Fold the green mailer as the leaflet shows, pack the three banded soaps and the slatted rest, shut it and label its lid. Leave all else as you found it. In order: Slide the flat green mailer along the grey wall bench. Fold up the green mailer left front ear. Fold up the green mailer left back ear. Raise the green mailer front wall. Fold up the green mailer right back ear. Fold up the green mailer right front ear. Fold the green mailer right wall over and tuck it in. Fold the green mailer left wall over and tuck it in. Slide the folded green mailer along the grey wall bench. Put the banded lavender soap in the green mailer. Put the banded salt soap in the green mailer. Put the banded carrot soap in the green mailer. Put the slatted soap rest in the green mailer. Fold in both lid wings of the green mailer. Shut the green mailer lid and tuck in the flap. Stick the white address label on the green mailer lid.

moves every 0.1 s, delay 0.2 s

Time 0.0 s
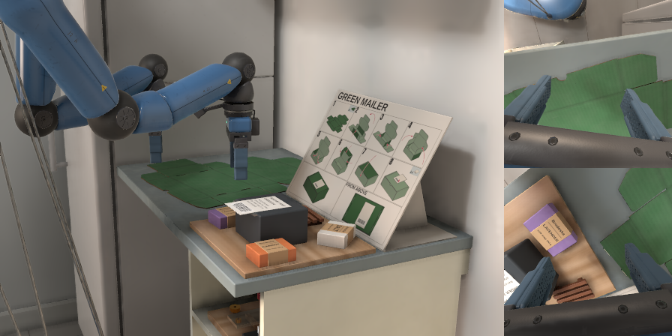C516 R492604602500600500488500599094e434560549 L437610662500600500488500599094e375574615

hold
R500497500 L500497500
R500490500e500491500 L500490500e500491500
R500483500e500482500 L500483500e500482500
R499481500e499479500 L500481500e499479499
R499485500e499484500 L499485500e499483499
R499493500e500492500 L499492500e500492500
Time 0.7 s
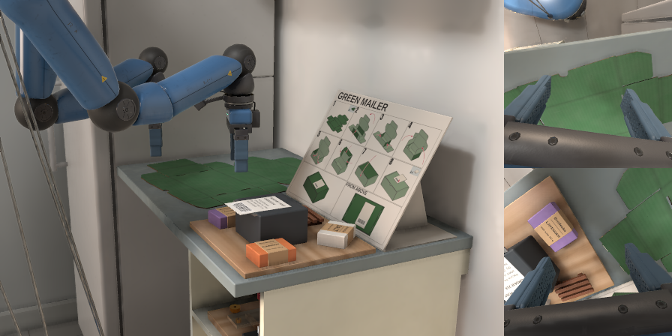C516 R493598602500600500488500599094e434556549 L437605662500600500488500599094e376570615

R500498500 L500498500
hold
hold
hold
R517500486502499496460 L523499492500499496486
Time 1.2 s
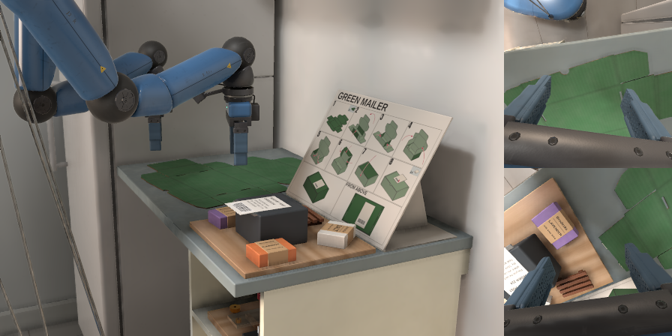C516 R492595602500600500488500599094e434552549 L437602662500600500488500599094e376565615

R535501472504498493460 L546498484500497493500
R542503466505497492460 L554498481500497492500
R542503467505497492460 L555498480500497492500
R541502468504498492473 L554498481500497492500
R540501468504498491500 L553498482500497491500
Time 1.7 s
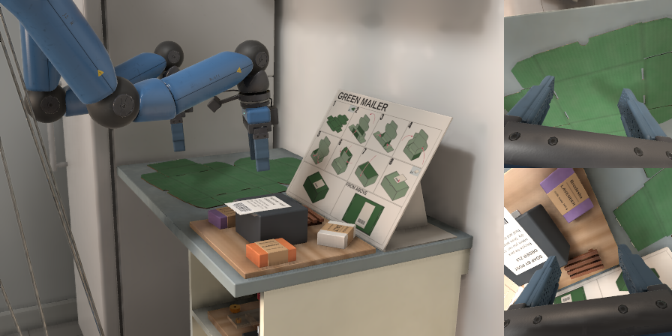C516 R507596590510599506485495599070e436553543 L455602655510600501485501599080e380566620

R539501468505497491500 L553497482499496491500
R539502468505497491500 L553497482499496491500
R540502468504498491500 L554497482500497491500
R540502467504498492500 L554498482500497491500
R540502467505498492500 L554498482500497491500
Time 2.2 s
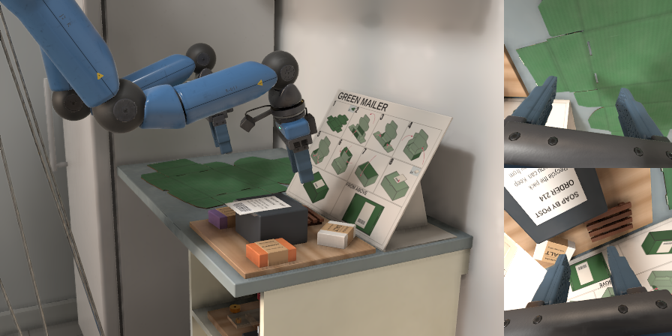C516 R529597572525596516479489597050e441553534 L485601645525597501478504598080e395566625

R540501468505498491500 L553498482500497491500
R539502468504497491500 L553497482500497491500
R536501470504497492500 L553497482500497491500
R522500481503499495500 L553497482500496491500
R507500494 L548498483500497492500
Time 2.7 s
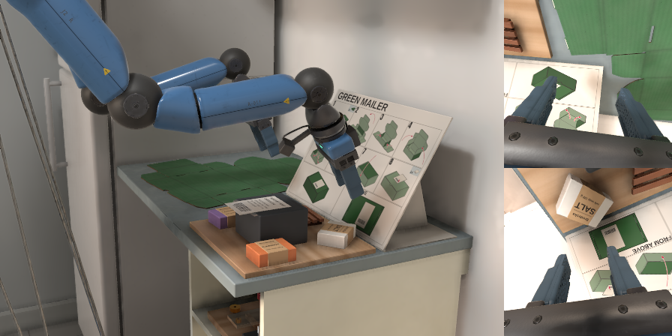C516 R552599554538589525472485595050e449550526 L515600635539592504474508596080e412562626

L529498490500498495500
L509498498
hold
hold
hold
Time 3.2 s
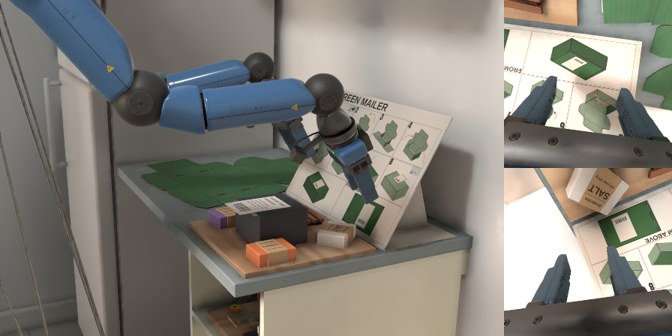C516 R555599551541587527471484594050e452548523 L531599629547588505470510595080e424558624

hold
B499502502
B496508508
B492517516
B487525523
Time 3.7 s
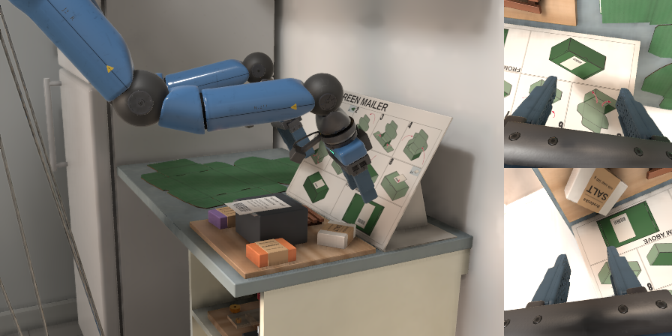C516 R555599552541587528471484594050e452548524 L531599630547588506470510595080e424558624

B483532530
L497499504 B481537535
B479541539
B477543541
B477542541
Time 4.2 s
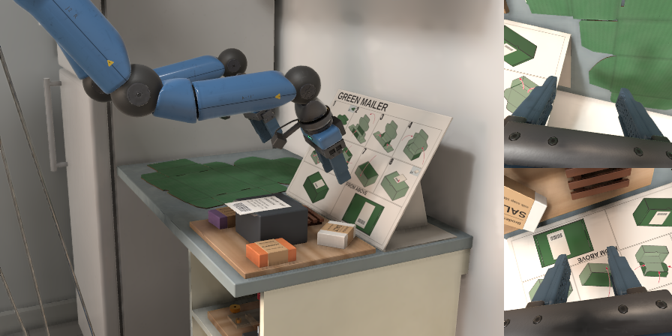C516 R545599588537587532460484590050e446548545 L512599663546588511460510591080e409558642

B478540540
B480537537
B483533532
B487527526
B491519518
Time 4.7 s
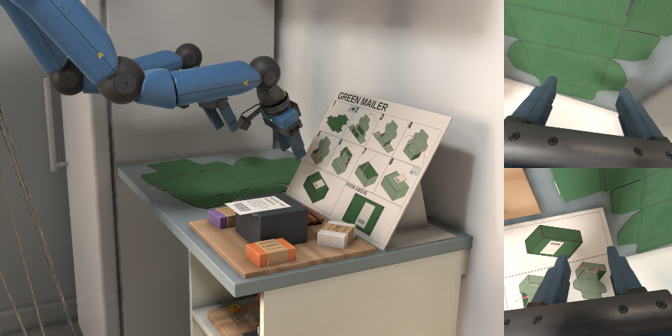C516 R524599635532587537447484583050e433548578 L480599704545588517447510584080e381558668

B495511510
hold
hold
hold
hold
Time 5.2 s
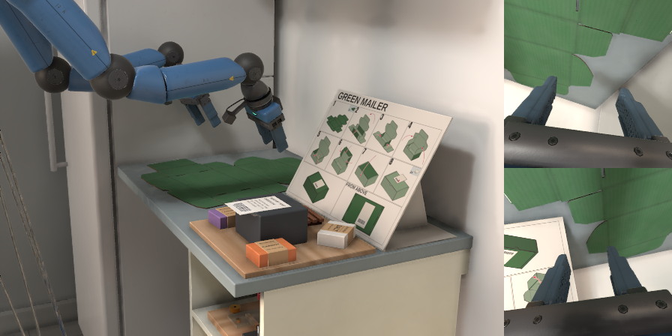C516 R516599649531587538443485581050e426548590 L469599716544588519443511581080e369558677

hold
hold
hold
hold
hold
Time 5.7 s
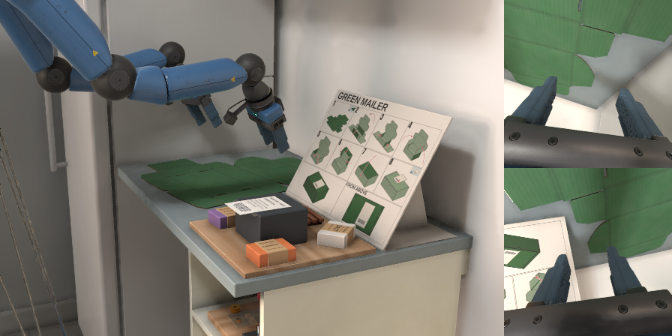C516 R516599648530587538443484581050e427548590 L469599715544588520443510581080e369558677

R499524502 L500524499
R497547505 L498547500
R496549505 L497550501
R497541504 L498542502
R497533502500499500500 L498533501
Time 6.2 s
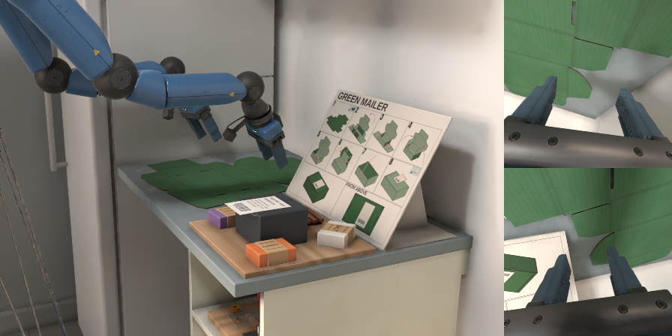C516 R515612649530587539443484581050e427547591 L469612715543588520443510581080e368558677

R499525500 L499525500
R500518499 L500518499
R498512498 L498512498
R489506494500501500500 L491506495500501500500
R479502488500503500500 L484502492500502500500
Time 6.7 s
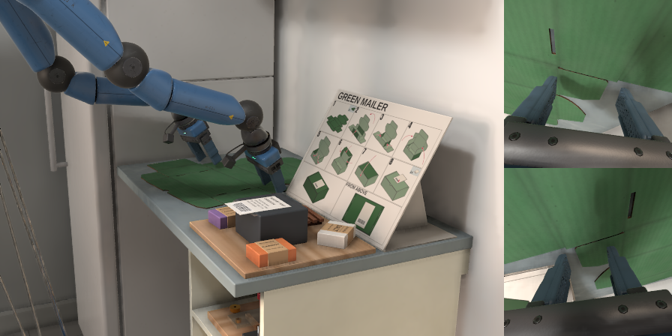C516 R515627650530587539443484580050e433542594 L468627715543588520443510581080e370557677

R470502484500503500500 L477501489500503500500
R464503481499504501500 L473501486499503501500
R461503479499504502500 L472502486499503501500
R462503479500504502500 L473502486499503501500
R462504480500505502500 L474502487499503501500
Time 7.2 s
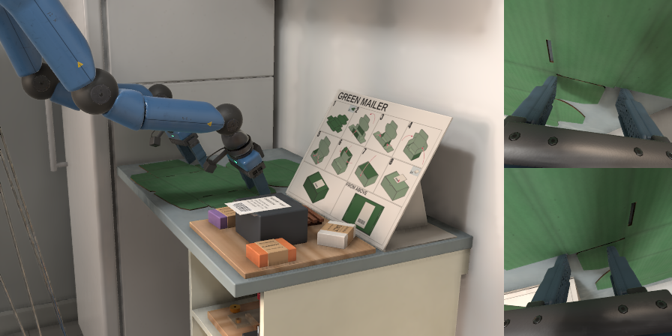C516 R503627644534586537446485583050e417555587 L459628711545587518447510584080e360561674

R461505481499505503500 L474502487499503501500
R462505481499504503500 L473503487498503501500
R462505480499504503500 L474503487498503501500
R465505482499505504500 L475503487499503502500
R469505484500504503500 L477503488499503502500
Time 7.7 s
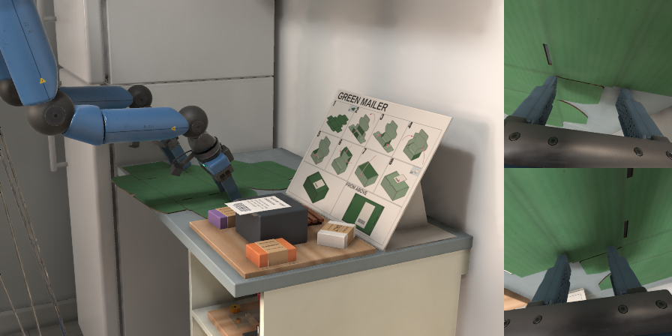C516 R485627634537586535452485586050e396564576 L447627705547587515454510588080e346565669

R473505487500503503500 L481502490
R478505489500503503500 L485502492498501502500
R484503492 L488502494
R490501495 L493499496
R495496498 L497494498
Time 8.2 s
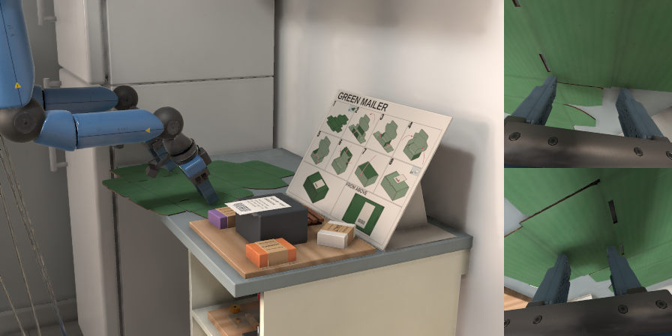C516 R473627628538586533457485589050e383566569 L438627700547587513458510590080e337566665

R498487499 L500486500
R501484501 L501484501
hold
hold
R500500500
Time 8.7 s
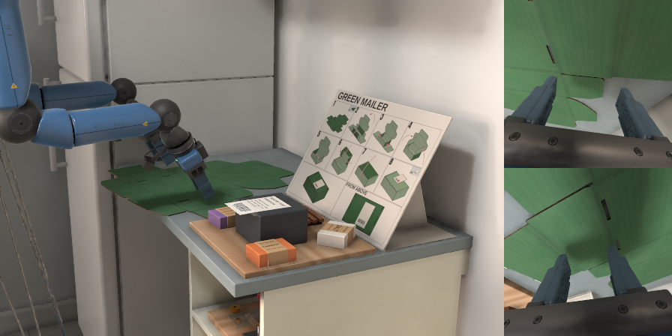C516 R472622628536587533458484589050e381566568 L437622700546588512458510590080e336566665

hold
B496500501
B483501502
B468501502
R495497498500500499500 B459501503
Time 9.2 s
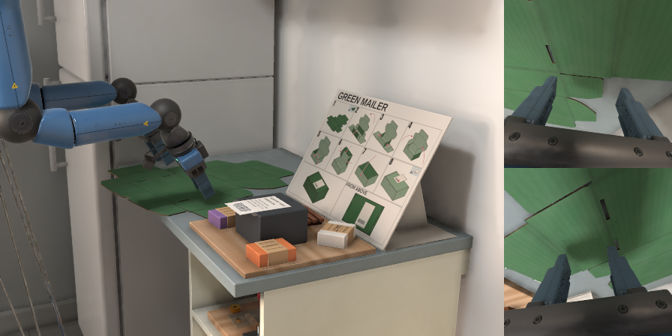C516 R471623628536587533458484589050e381566568 L437623700546588512457510590080e335566665

B459500503
B469500503
B486500501
hold
R510506505
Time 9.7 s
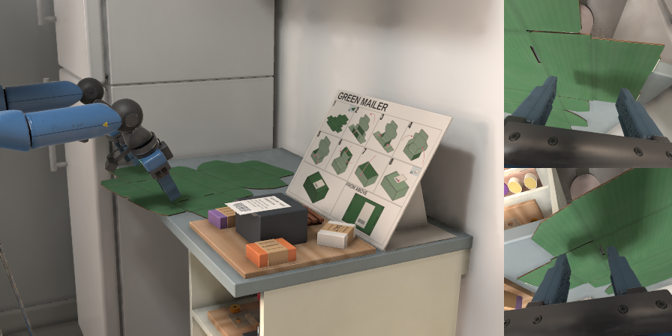C516 R450621620537587534457484589050e364566561 L415621692547587513456510589080e317566657

hold
L499499500
hold
R494496497
hold
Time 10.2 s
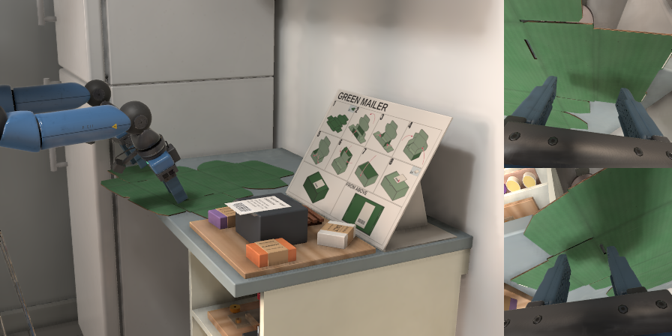C516 R455623622536587533457484589050e364566561 L420623694545588512456510589080e318566657

L503502501500500500500
hold
R505501503 L504501502 B500500500
R527500513500497500500 L523499509500496500500
R553499526500494500500 L546499517500491500500
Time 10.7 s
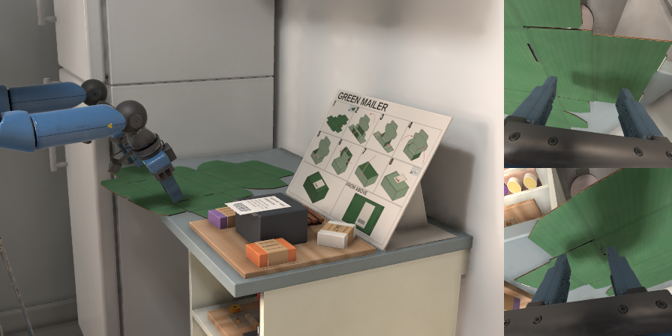C516 R454623621536587533457484589050e364566560 L419623693546588512456510589080e317566657

R564499531500493500500 L553499520500489500500
R562502529500493500500 L547502518500489500500
R552502524500493500500 L530502513500491500500
R540499519500493500500 L512501506500493500500
R524497512500493500500 L501503501
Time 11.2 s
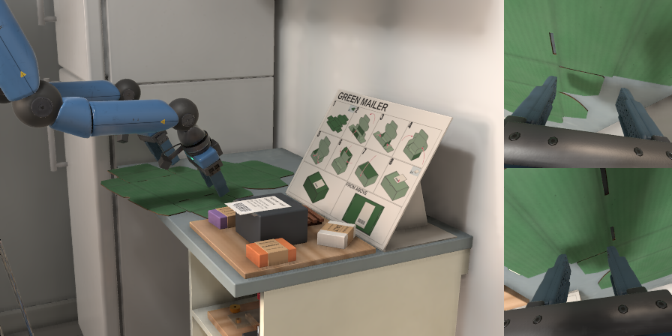C516 R482623635532587537447484583050e390559575 L441623702543588520442510581080e338562664

R511498506500494500500 L498507499
R504504502500496499500 L498512499
R502509501 L500514500
R501514500 L501510500
R500517500
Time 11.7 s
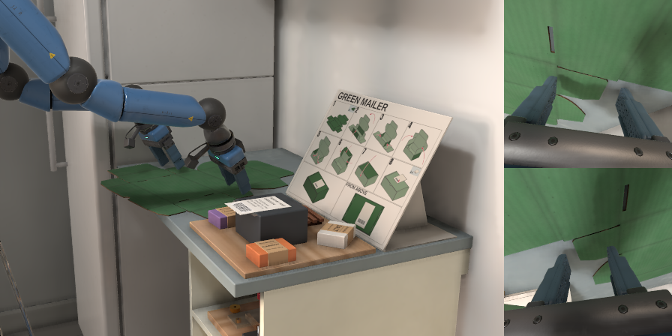C516 R492624640528587540438484577050e408549582 L442628703542588522438510578080e343561665

R500512501
hold
R501507501
hold
hold
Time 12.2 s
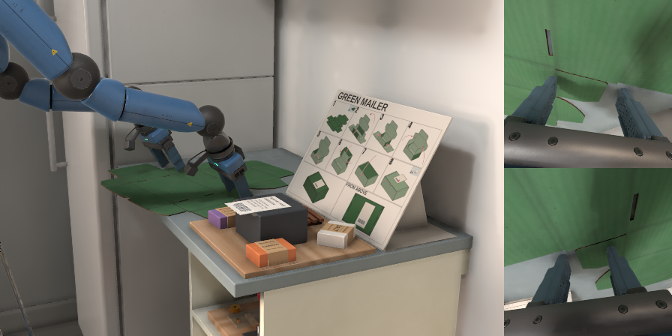C516 R492628640529587540439485578050e410547583 L442628703542588523438510578080e344560665

R500506496 L498505498
R499506491 L496506496
R493506486500502502500 L494506495498502500500
R485506482500505502500 L492506495498505501500
R478506481500507502500 L491506495498506501500
